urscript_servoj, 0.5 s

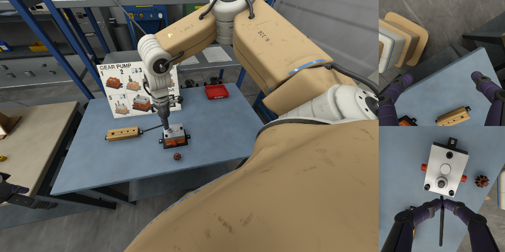R joints 110 23 -119 101 -63 10 4, 413 -199 151, 7 3 -100, -95 30 -6, 0, tips 0 -7 145, 0 8 146. L joints 114 29 -116 102 -71 17 12, 402 236 191, 1 -2 -100, 86 50 0, 97, tips 0 57 146, 0 -56 146. Torso joints 596. Base. Head -41 52. Camera 74 -49 599, 46 -41 -79, -66 -75 0
servoj([1.9129, 0.3984, -2.0791, 1.7653, -1.1005, 0.1687, 0.0774]) # right
rq_move(255) # right
set_thumb([0.000, -0.007, 0.145]) # right
set_index([0.000, 0.008, 0.146]) # right
servoj([1.9892, 0.5067, -2.0208, 1.7859, -1.2349, 0.2927, 0.2092]) # left
rq_move(60) # left
set_thumb([0.000, 0.057, 0.146]) # left
set_index([0.000, -0.056, 0.146]) # left
set_torso([0.596])
set_base([0.000, 0.000, 0.0000])
set_head([-0.7204, 0.9099])

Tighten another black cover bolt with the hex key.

servoj([1.8434, 0.4245, -1.9822, 1.6687, -1.1978, 0.1490, 0.8455]) # right
set_thumb([0.000, 0.017, 0.130]) # right
set_index([0.000, -0.028, 0.121]) # right
servoj([1.9870, 0.5066, -2.0215, 1.7862, -1.2336, 0.2907, 0.2096]) # left
set_torso([0.597])
set_base([0.000, 0.000, 0.0003])
set_head([-0.7192, 0.9098])
